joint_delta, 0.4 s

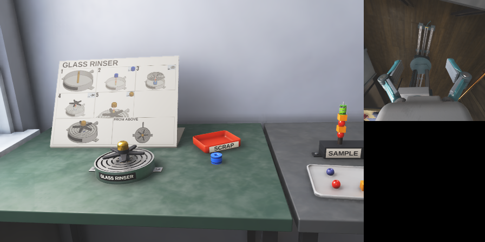R joints 9 115 144 134 0 -115 -9, 710 -101 230, 0 0 -100, 0 -100 0, 96. Torso joints 514. Base. Camera 420 340 362, 96 -5 -29, -7 -100 -6

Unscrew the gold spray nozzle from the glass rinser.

R500500500500501500500500 B608478600
